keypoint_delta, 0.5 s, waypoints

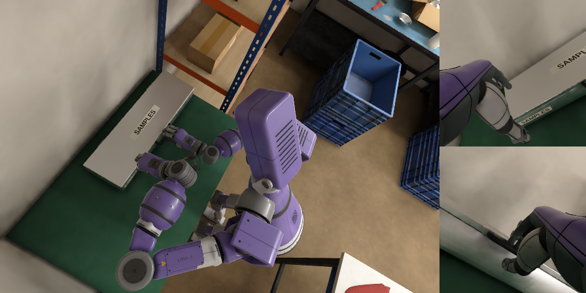R 30 1107 501, -68 65 35, -57 -76 30, 25, tips 15 27 124, 21 66 125, 4 67 125, -13 67 122. L -30 963 307, -13 99 6, 89 15 -44, 57, tips 15 3 125, 15 -96 126, 6 -44 74, -10 -40 66. Base. Camera 1175, 23 89 39, 97 -25 0

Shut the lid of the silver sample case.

R527476487501503498497496501t500500500i500500500m500500500r500500500 L500500500496499502504501498t500500500i500501500m500500500r500500500 B500500500
